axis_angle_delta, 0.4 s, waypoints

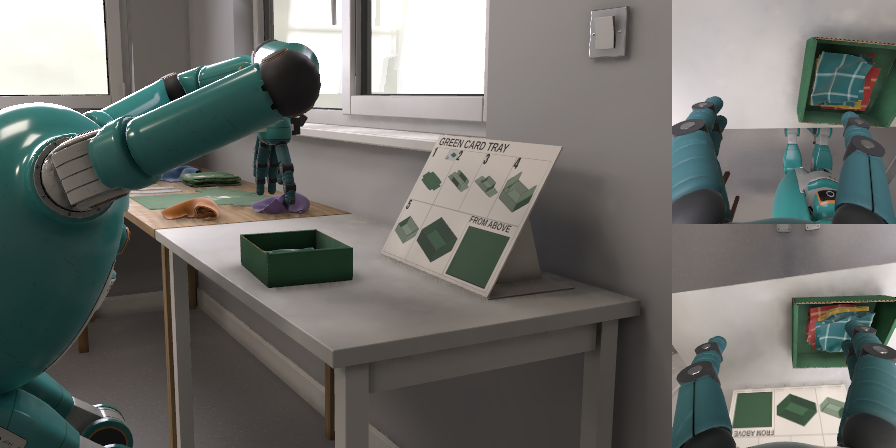R 432 -106 185, 2 0 -100, 0 100 0, 126, tips 0 -75 145, 12 74 146, -12 74 146. L 505 172 187, -2 0 -100, -1 -100 0, 126, tips 0 75 146, 12 -74 146, -12 -74 147. Base. Camera 8 -1454 365, 37 92 -17, 93 -37 -1

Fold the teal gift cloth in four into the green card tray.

right position: -0.8 -4.1 0.3; rotation: 0.00 0.91 -0.42 1.0; index: 0.0 0.0 0.0; middle: 0.0 -0.1 0.0
left position: -2.5 2.6 0.2; rotation: -0.37 -0.93 0.00 0.5; thumb: 0.0 0.0 0.0; index: 0.0 0.0 0.0; middle: 0.0 0.0 0.0
base: 0.0 0.0 0.0
